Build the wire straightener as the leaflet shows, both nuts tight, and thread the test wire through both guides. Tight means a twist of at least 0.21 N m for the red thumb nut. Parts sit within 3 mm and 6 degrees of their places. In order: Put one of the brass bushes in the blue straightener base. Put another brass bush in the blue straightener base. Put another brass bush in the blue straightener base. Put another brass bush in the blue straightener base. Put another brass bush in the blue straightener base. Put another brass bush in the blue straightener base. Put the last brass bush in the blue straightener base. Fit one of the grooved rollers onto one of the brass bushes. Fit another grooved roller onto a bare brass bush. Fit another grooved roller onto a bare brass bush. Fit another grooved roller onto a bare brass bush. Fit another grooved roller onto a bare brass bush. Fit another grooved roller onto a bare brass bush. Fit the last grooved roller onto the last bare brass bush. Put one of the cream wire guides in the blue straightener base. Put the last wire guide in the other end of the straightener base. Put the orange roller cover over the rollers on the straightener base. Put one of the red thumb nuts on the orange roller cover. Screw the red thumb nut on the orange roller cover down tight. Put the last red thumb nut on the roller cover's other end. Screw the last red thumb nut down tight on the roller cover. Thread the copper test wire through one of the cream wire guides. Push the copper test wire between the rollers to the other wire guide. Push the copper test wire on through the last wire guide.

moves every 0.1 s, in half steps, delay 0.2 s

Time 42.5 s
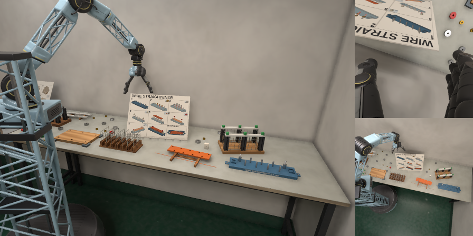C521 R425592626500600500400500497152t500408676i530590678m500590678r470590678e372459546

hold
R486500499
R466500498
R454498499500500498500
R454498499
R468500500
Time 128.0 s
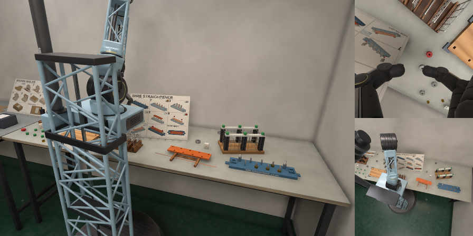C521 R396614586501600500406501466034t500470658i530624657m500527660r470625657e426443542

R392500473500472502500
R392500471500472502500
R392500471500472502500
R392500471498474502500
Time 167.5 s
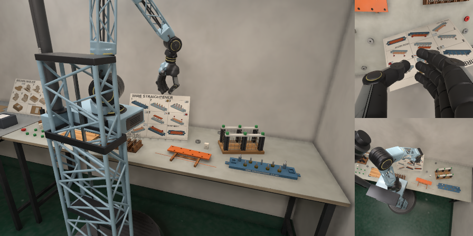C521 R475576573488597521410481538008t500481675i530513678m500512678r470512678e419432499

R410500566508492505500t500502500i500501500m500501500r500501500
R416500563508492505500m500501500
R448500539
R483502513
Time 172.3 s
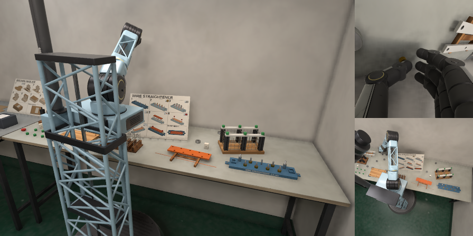C521 R343653669455583533412453497004t500486675i530513678m500513678r470513678e423500603

R506506496t500496502
R513504491t500494502
R521504489t500493503
R523504486t500492503
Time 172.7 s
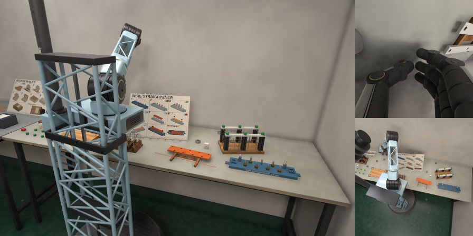C521 R344653669455583533412453497001t500488674i530513678m500513678r470513678e423500603

R525504488t500492504
R525504488t500491504
R525504488t500490504
R523506488t500490504
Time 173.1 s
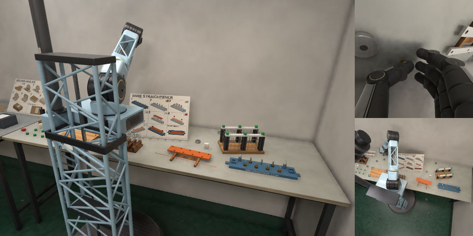C521 R349653666455583533412453497002t500488674i530513678m500513678r470513678e427498602

R523506488t500489504
R521506489
R515504491t500488504
R508504495t500488504
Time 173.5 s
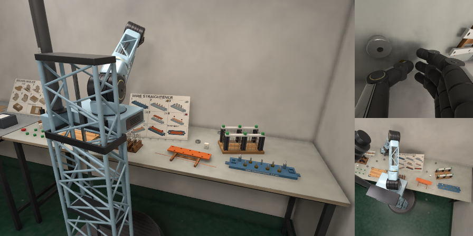C521 R353653664455583533412453497003t500487675i530513678m500513678r470513678e430497601

R504502500
R502500500t500488503
R502490502t500489503
R502480506
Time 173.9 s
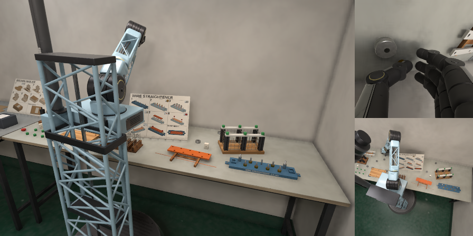C521 R354652663455583533412453497006t500484676i530513678m500513678r470513678e430496600

R503478514
R503482520t500505499
R503490516t500508497
Rt500508497
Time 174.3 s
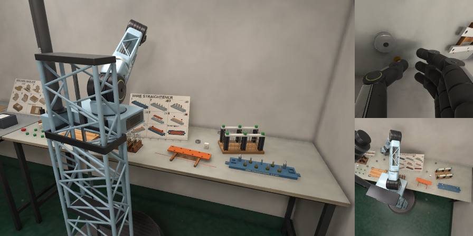C521 R355649665455583533412453497015t500475679i530513678m500513678r470513678e434495599

Rt500505498
hold
R502500498t500502500
R511500487
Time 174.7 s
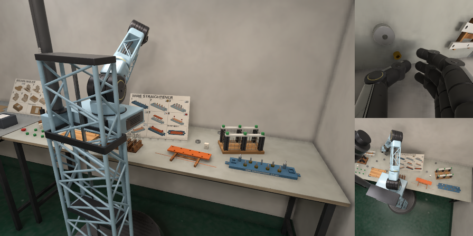C521 R355648667455583533412453497007t500483676i530513678m500513678r470513678e435495599

R526500474
R534500470
R532500470
R519500481
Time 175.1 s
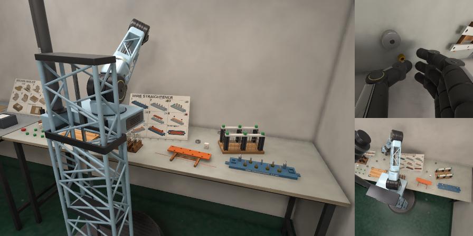C521 R360648662455583533412453497005t500484676i530513678m500513678r470513678e437493597

R507500492
hold
hold
hold
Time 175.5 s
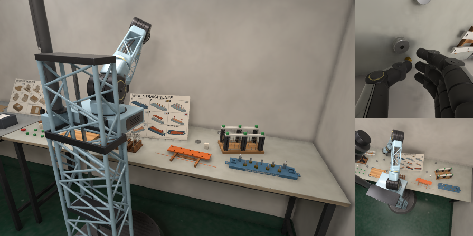C521 R362648660455583533412453497005t500484676i530513678m500513678r470513678e438492596

Rt500492503i500512504m500508503r500512504
Rt500471508i500532507m500528507r500536508
Rt500445506i500581496m500557505r500580497
Rt500440499i500587483m500553501r500586483
Rt500453494i500564479m500547493r500562478
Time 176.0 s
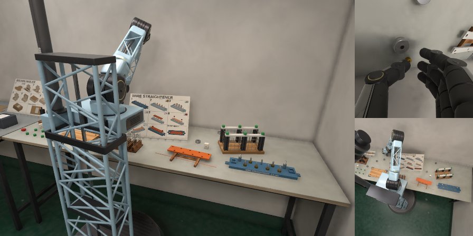C521 R362648660455583533412453497040t500468682i530536684m500531684r470538685e439492596

Rt500471495m500527493r500529484
Rt500475493i500514490m500515495r500516489
R506514500t500474491i500507494r500512491
Rt500474489i500508493m500501499
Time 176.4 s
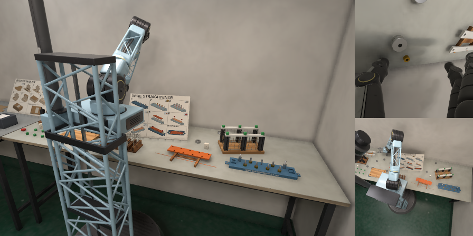C521 R361646660455583533411454496135t500429683i530615665m500587679r470614665e437490596

R496512498496502500500t500485493m500496500r500503497
R480508495496502496500t500494495m500492500
R466506494495504492500t500502498m500490500
R460502495493504488500t500509499m500490499
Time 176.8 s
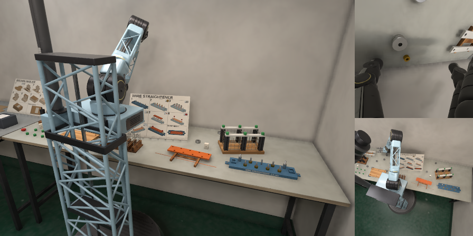C521 R361646660458585533410456497148t500415677i530621660m500586678r470623659e431488595

R458498495493504484500t500511500m500490500
R460498497493504482500t500509500m500490500
R468496504495506482500t500507500m500490500
R485498513493506480500t500506500m500489500
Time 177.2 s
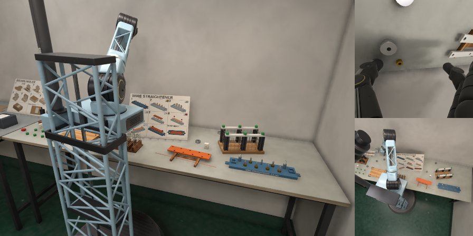C521 R354647659466589530407464501129t500422676i530622659m500574678r470621661e416485594

R505498518493506480500t500506499m500489500
R521498519493506480500t500507499m500489500
R529500518493506480500t500508500m500489500
R529506518493506482500t500509500m500489500
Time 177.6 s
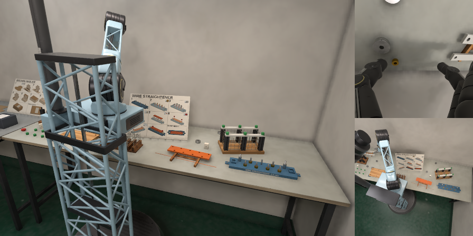C521 R351647661481595526402479507105t500431676i530622659m500560678r470621661e400484592

R527516518491506483500t500509500m500489495
R523522515491504483500t500509500m500489490
R517526511493504484500t500509500m500489486
R508530505495504488500t500509500m500490487
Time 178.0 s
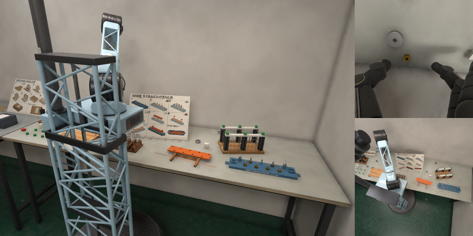C521 R357648665493598521401491511084t500439676i530622659m500547677r470621661e397486593

R502520502t500509497m500491492
R502508500t500510492m500497497
Rt500511487m500497499
Rt500510485m500496500
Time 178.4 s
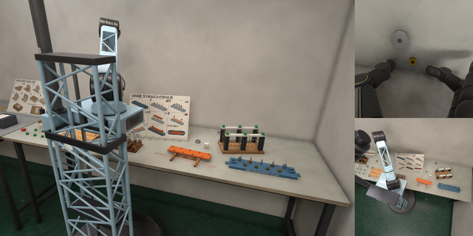C521 R360654666502599517401500514057t500451675i530622659m500532661r470621661e392492596

Rt500510489
Rt500508494
Rt500500503m500498499
Rt500497504i500500499m500495498r500502499
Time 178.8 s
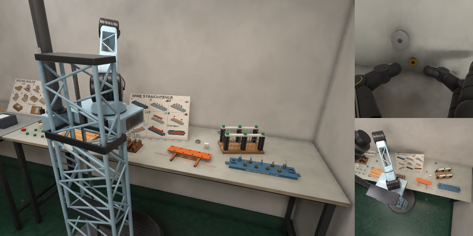C521 R360654666502598517401500514039t500466658i530622659m500528660r470621661e392492596

Rt500496500i500502498m500500499r500504496
Rt500502498i500503497m500501501
hold
Rt500503499
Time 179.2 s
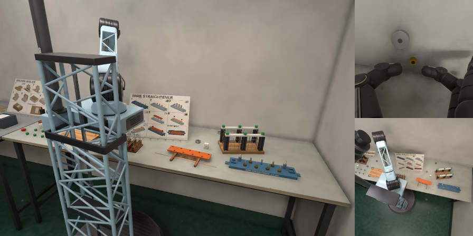C521 R360654666502598517401500514038t500464660i530620661m500526659r470623659e392492596

Rt500503499
R500504498t500506500m500498500
R500516498t500506500m500495500
R500524500t500505500m500495500
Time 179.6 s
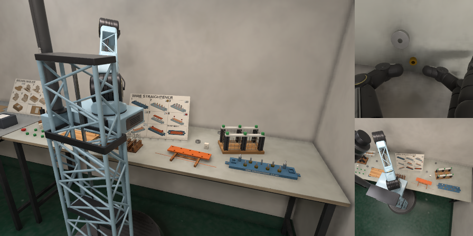C521 R360654666502598517401500514035t500469658i530620661m500527660r470625657e392492596

R500524500t500504500m500495500
R500516500m500495500
R500508500t500503500m500495500
Rt500504500m500495500
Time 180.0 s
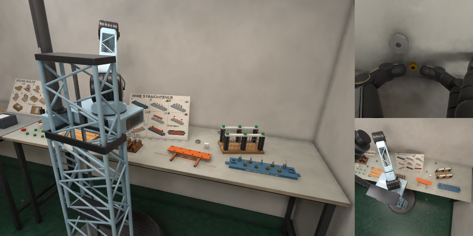C521 R359659666502599517401500514023t500474658i530620661m500521660r470625657e390495598

Rt500504500m500495500
Rt500505499m500495500
Rt500505499m500495500
Rt500505499m500495500
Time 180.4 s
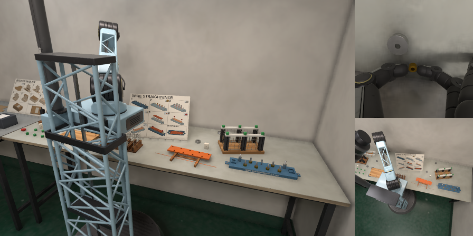C521 R359659666502598517401500514013t500478659i530620661m500515660r470625657e390495598

Rt500500499m500499499
Rt500501498i500503497m500496497r500497503
Ri500499500m500495496r500494505
R500496500t500503499i500498502m500495498r500493506
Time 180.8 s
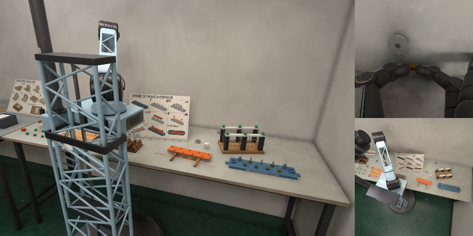C521 R359659666502598517401500514010t500480658i530620661m500513661r470625657e390495598

R502482500i500498502m500495498r500492506
R502474500t500504499i500498502m500494498r500492506
Rt500505498i500497502m500493497r500492506
R498496498t500506497i500495504m500492496r500492505
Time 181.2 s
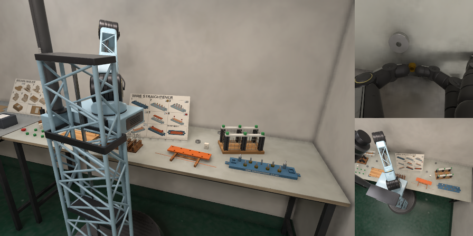C521 R360656666502598517401499514009t500480658i530616664m500512660r470615665e391493597

Ri500496503r500492505
Ri500498502r500492505
R502498500r500492505
Ri500498501r500492504
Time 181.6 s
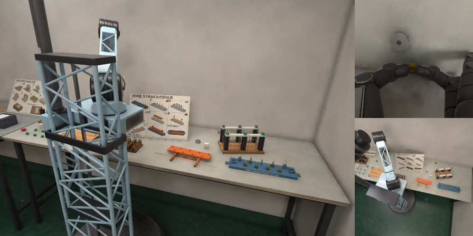C521 R359655666502598517401500514009t500480658i530610669m500512660r470605671e391493596

R502498500i500496502
Ri500495503r500496502
Ri500495503r500497501
Ri500495503
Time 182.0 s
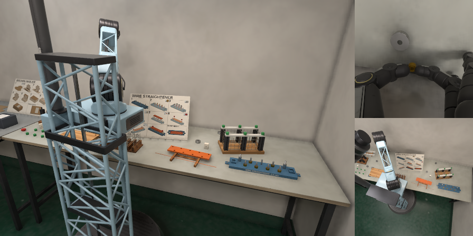C521 R360655666502598517401500514009t500480658i530605671m500512660r470597675e392493596

hold
R500498500
R502468500
R502430500
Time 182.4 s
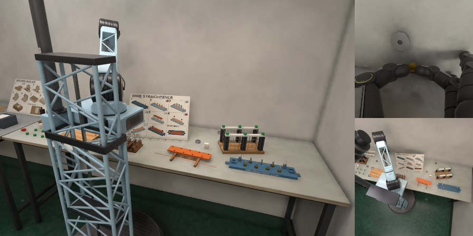C521 R360655666502598517401500514009t500480658i530601674m500512660r470595676e392492596

R506402496
R512394493
R516392493
R521392489
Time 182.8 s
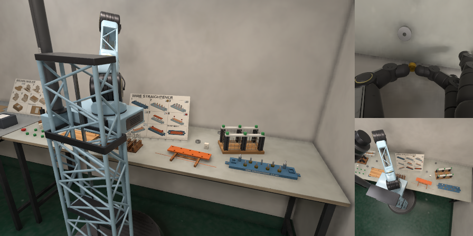C521 R361636666502598518401499514009t500480658i530601674m500512660r470595676e397480589

R531392484
R539396479
R549402477
R558410470
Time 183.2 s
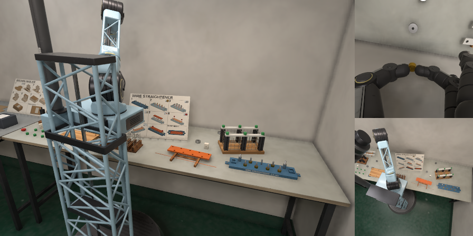C521 R367613662502598518401499514009t500480658i530601674m500512660r470595676e406465576

R568418466498502498500
R576426461
R582436459498504500500
R587446456498510500500
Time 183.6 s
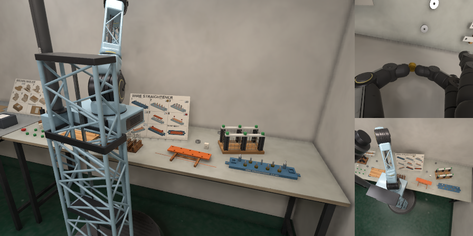C521 R381595655503598518401500514009t500480658i530601674m500512660r470595676e416453561

R591456452498520500500
R593464450498528500500
R597472450498532500500
R599478450498534498500
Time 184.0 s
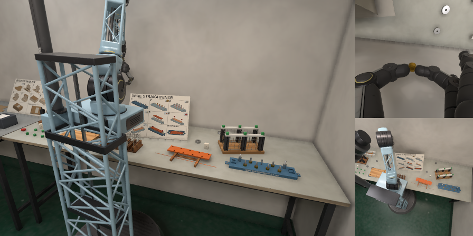C521 R400585645504598517404499527009t500480658i530601674m500512660r470595676e422444546

R599486450498534498500
R599492450498536500500
R599496450498536500500
R599498448500536498500
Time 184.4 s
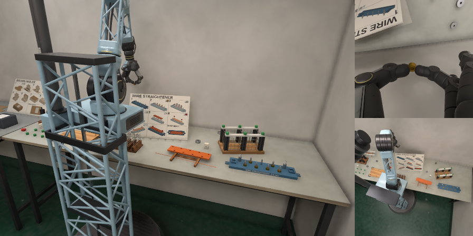C521 R422581634508598515414499551009t500480658i530601674m500512660r470595676e424440534

R599498448500536498500
R599498448498536498500
R599500450498536500500
R599500450500536500500
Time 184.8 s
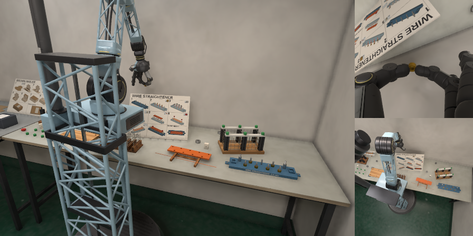C521 R443581622512598512431500573009t500480658i530601674m500512660r470595676e426437526

R597500446500538498500
R597498444498538498500
R597500444498538498500
R595500444500538498500
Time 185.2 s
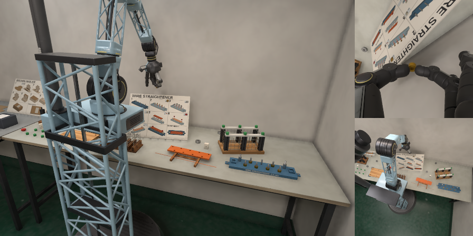C521 R465581610515599508454499589009t500480658i530601674m500512660r470595676e428436522

R592500440500538500500
R592500438498538500500
R592500440498538498500
R588500440500536498500
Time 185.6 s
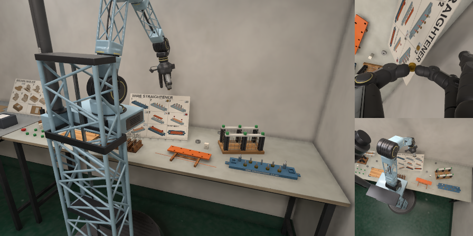C521 R483581599516599504478499598009t500480658i530601674m500512660r470595676e431436520

R559500458500524498500
R523500483498510498500
hold
hold
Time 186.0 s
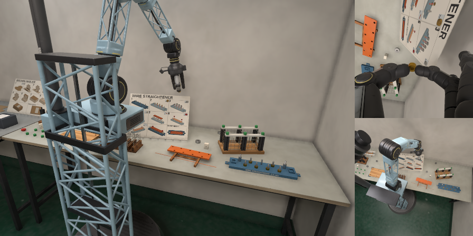C521 R498581588517599500501500600009t500480658i530601674m500512660r470595676e434436519

hold
hold
hold
R498500500
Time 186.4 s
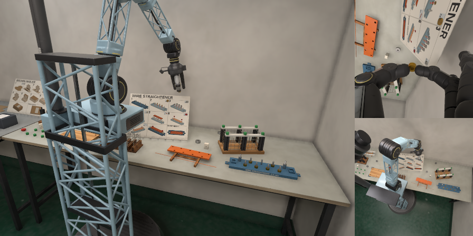C521 R498581589518598500500500600009t500480658i530601674m500512660r470595676e434436519

hold
hold
R538500474500516500500
R577500445500532500500
R592500432502538502500
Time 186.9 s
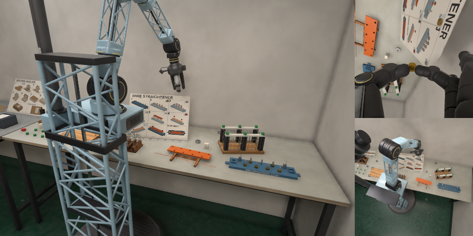C521 R498581588518598499502500600009t500480658i530601674m500512660r470595676e435437519

R592500432502540500500
R588500432500540500500
R588500430498538500500
R590498430498536498500
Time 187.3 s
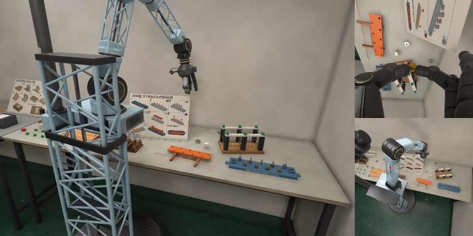C521 R518581574516599495531499595009t500480658i530601674m500512660r470595676e441438520

R586500428500536498500
R586500428500538498500
R588500428498536498500
R586500428498536500500
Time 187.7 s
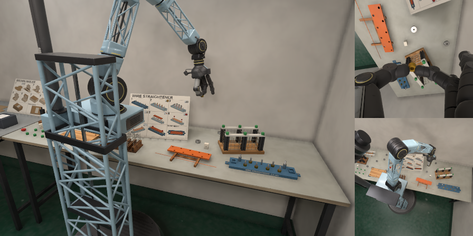C521 R537581558514599491556500583009t500480658i530601674m500512660r470595676e450441522

R584500429500536500500
R585500426500536498500
R585500426500534498500
R584500429500534498500
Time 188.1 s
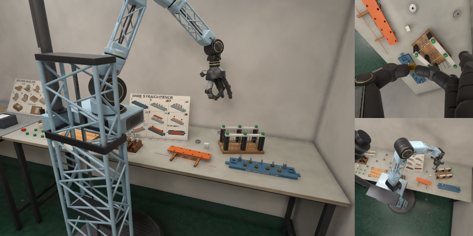C521 R556581543510599487577500564009t500480658i530601674m500512660r470595676e461445524

R583500427500534498500
R583500427500532498500
R583500427500530500500
R583500427498526500500
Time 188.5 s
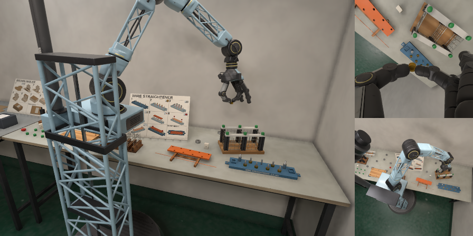C521 R574581527507599485591500542009t500480658i530601674m500512660r470595676e475452525

R585502426498522498500
R584508429500512498500
R582518429
R574538433500500498500
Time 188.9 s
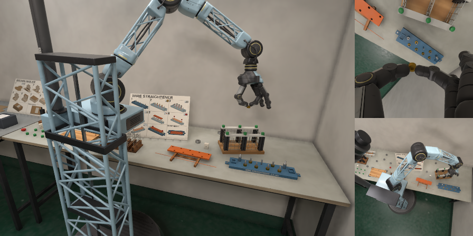C521 R593582511504598483597501524009t500480658i530601674m500512660r470595676e490461523

R565560444
R544584463
R523600481
R506610496
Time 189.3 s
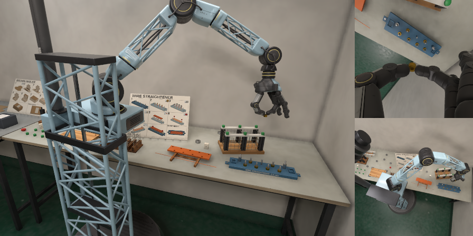C521 R608592497503599483597501523009t500480658i530601674m500512660r470595676e505473519

R500612502
R498612502
R498612502
R498608502
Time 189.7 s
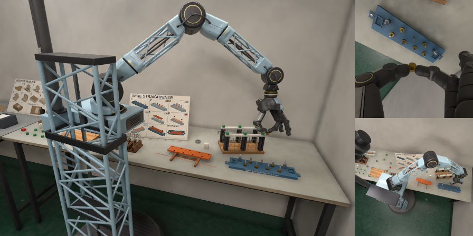C521 R610615496503599483597501523009t500480658i530601674m500512660r470595676e514484520

R498602502
R498580502
R498556502
R498528502
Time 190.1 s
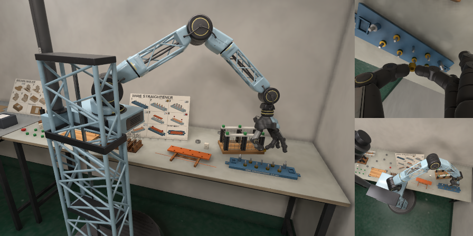C521 R610636496503598483597501523009t500480658i530601674m500512660r470595676e520494520

hold
hold
hold
hold
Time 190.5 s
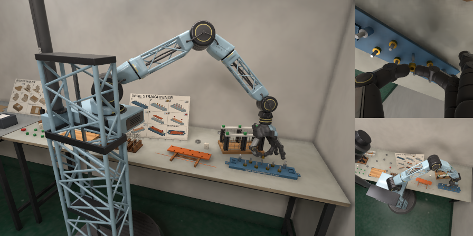C521 R610644496504598483597500524009t500480658i530601674m500512660r470595676e523498521

hold
R500508504
R500516506
R500520506
R500520502
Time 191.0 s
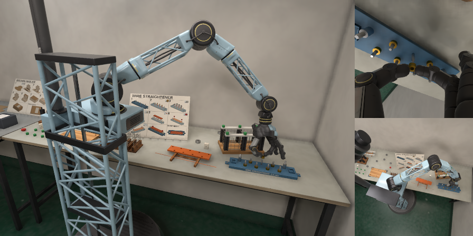C521 R610645496504598483597500524009t500480658i530601674m500512660r470595676e523499521

R500526500
R500532500
R500532500
R500524500
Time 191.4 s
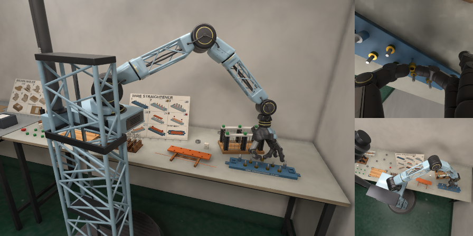C521 R610649497504598483597500524009t500480658i530601674m500512660r470595676e524502521

R498514500
hold
hold
hold
